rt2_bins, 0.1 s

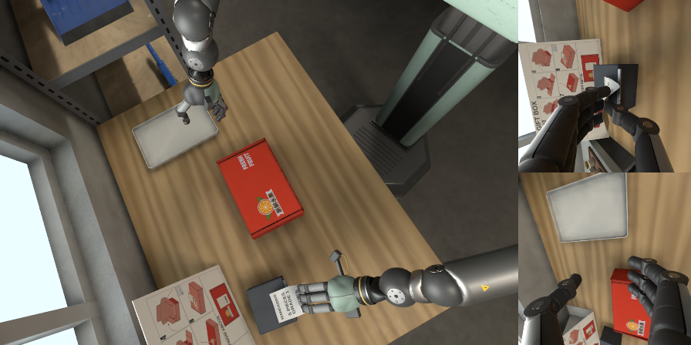R 651 -372 994, 29 -9 -95, -91 28 -31, 69, tips 0 -44 145, 23 43 146, 0 42 147, -23 43 147. L 784 172 920, 70 -43 -57, -49 31 -82, 0, tips 0 8 143, 23 -1 145, 0 -6 147, -23 -5 145. Base. Camera 737 75 1716, -11 -27 -96, -72 68 -11

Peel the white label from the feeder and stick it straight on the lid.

0 128 128 128 128 128 128 115 128 128 128 128 128 128 128 128 128 128 128 128 126 129 137 128 128 128 255 128 128 128 128 128 128 128 128 128 128 128 128 128 128 128
